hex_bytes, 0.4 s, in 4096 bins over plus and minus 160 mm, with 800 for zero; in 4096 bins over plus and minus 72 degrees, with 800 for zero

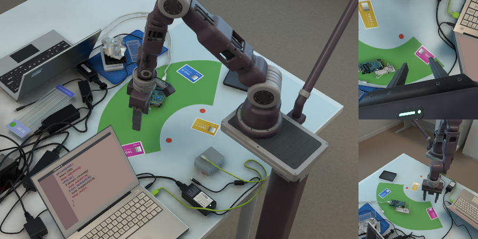R -78 1326 1184, -9 100 3, -30 0 -95, 60. Camera 1458, 2 75 66, 100 -3 0

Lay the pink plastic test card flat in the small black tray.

74589CB6D789774530756
